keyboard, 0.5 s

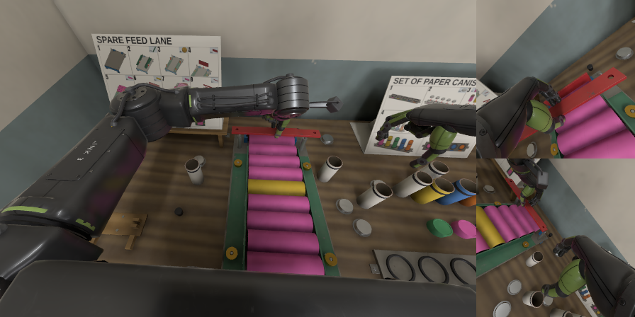R 364 314 248, 0 100 0, -37 0 93, 70, tips 15 4 124, 24 89 125, 6 90 125, -10 40 66, -21 39 59. L 122 409 400, -1 100 0, -5 0 -100, 25, tips 15 -26 124, 23 -66 126, 7 -66 125, -10 -42 56, -22 -41 51. Base. Head 3 55. Camera 606, 0 82 57, 100 0 0

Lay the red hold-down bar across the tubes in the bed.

R> w1 L> d9 f32 w55 l1 x15
